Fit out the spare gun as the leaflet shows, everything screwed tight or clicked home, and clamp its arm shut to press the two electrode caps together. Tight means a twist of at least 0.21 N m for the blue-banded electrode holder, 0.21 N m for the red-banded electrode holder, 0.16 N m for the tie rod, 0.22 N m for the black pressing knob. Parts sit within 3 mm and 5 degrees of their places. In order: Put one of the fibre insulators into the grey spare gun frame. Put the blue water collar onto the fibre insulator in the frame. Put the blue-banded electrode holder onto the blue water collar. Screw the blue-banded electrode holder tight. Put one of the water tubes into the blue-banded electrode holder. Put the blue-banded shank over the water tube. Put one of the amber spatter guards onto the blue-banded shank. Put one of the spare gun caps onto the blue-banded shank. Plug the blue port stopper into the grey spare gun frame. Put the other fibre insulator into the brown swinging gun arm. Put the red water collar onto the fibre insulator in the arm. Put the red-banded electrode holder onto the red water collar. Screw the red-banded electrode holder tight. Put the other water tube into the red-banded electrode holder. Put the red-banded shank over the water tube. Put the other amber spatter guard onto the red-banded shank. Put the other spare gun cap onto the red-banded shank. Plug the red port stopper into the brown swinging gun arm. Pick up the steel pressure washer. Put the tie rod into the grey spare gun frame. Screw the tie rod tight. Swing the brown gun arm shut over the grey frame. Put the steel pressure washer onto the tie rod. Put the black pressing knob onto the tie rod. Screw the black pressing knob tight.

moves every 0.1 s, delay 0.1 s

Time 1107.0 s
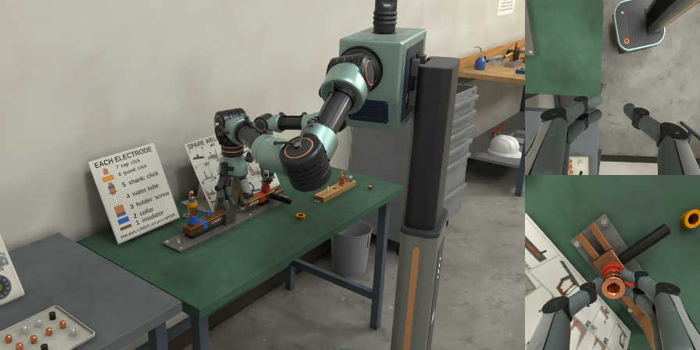C521 R503704779500600500507500400020t500481645i512519646m488517647e570628738 L481653604502600501575499434029t500524645i512478646m488478646e523599537

R501499499500560501500t500520492i500486495m500485494
R501500499500561500500t500518493i500487496m500487495
R501500499500559500500t500520491i500486494m500486494
R500499499500559500500t500522490i500484494m500484494
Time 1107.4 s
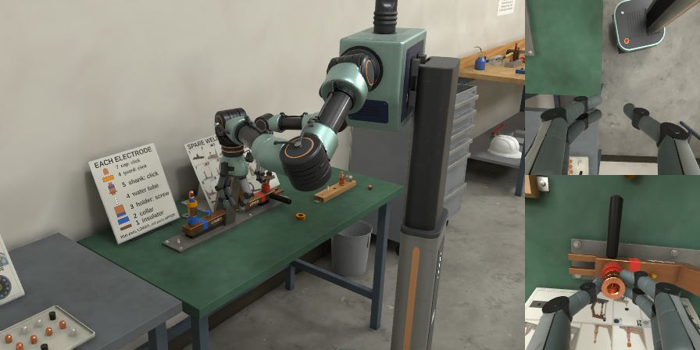C521 R504704779500600500429500430019t500481645i512518646m488516647e570628738 L481653604502600501575499434029t500524645i512478646m488478646e523599537

R500499499500560500500
R500499499500560500500
R500499499500560501500
R499499499500559501500
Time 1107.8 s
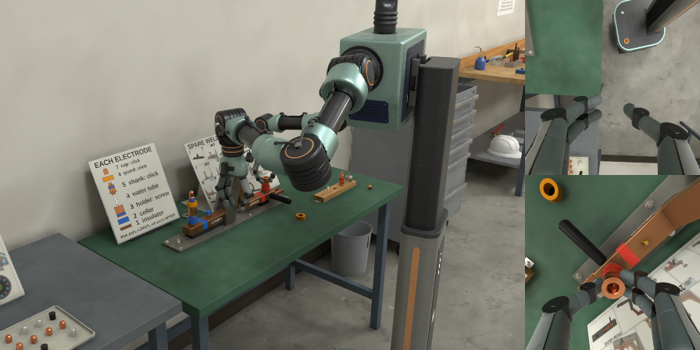C521 R504704779501600500400501509019t500481645i512518646m488516647e570628738 L481653604502600501575499434029t500524645i512478646m488478646e523599537

R499499500500561501500
R499499500500561500500
R499499500501560500500
R499499501501559500500
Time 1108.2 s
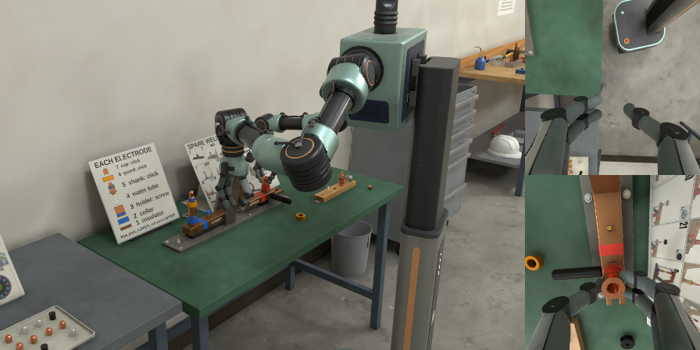C521 R504704778501600500443501582019t500481645i512518646m488516647e570628738 L481653604502600501575499434029t500524645i512478646m488478646e523600537

R499499501500560501500
R499499501500560501500
R499499501501560500500
R499499502501560500500
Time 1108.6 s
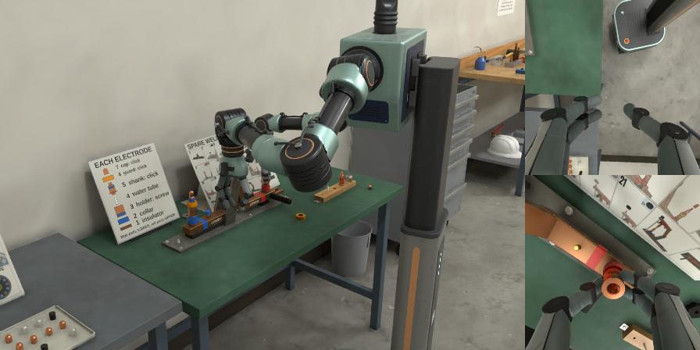C521 R504704778500600500526500597019t500481645i512518646m488516647e570628738 L481653604502600501575499434029t500524645i512478646m488478646e523600537

R500499502501560501500
R500499502500559501500
R500499502500560500500
R500499502500560500500
